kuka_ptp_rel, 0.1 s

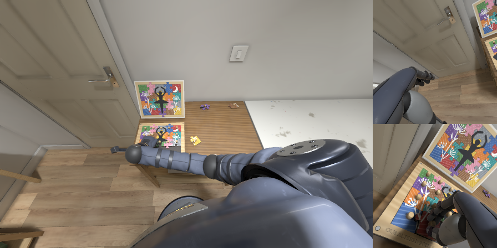R joints 23 -2 -57 85 -20 -96 84, 484 20 37, 3 0 -100, 86 -51 3, 7, tips 15 35 124, 24 56 126, 7 57 125, -10 40 64, -21 39 58. L joints 48 117 -36 143 89 -55 42, 351 356 385, 0 0 -100, -100 0 0, 96, tips 15 12 123, 21 -106 124, 4 -106 125, -13 -107 122, -28 -104 102. Torso joints 796. Base. Head -26 54. Camera 116 -31 698, 53 -26 -81, -44 -90 0

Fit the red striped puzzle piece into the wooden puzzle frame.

R: PTP_REL {A1 -0.06, A2 -0.19, A3 -0.10, A4 -0.44, A5 -0.13, A6 0.25, A7 0.20}
R: GRIP(3.4)
L: PTP_REL {A1 0.01, A2 0.01, A3 -0.06, A4 -0.03, A5 0.01, A6 0.04, A7 -0.05}
